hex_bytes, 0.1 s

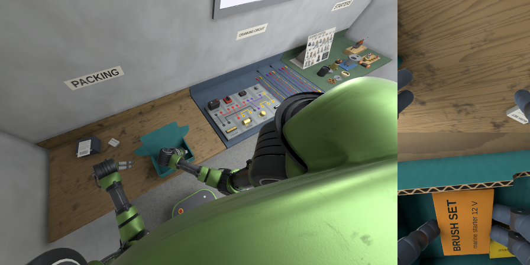R -133 875 306, -11 98 18, -86 0 -52, 47, tips 0 -31 145, 12 34 146, -12 32 146. L -463 791 228, 5 93 37, -100 7 -4, 102, tips 0 60 145, 12 -59 147, -12 -59 147. Base. Camera 919, 0 87 50, 100 0 0

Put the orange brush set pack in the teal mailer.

7FF7FE81C800800800BE08008008008008008008008008007EE82C7F58008108132F8800800800800800800800800800800800800
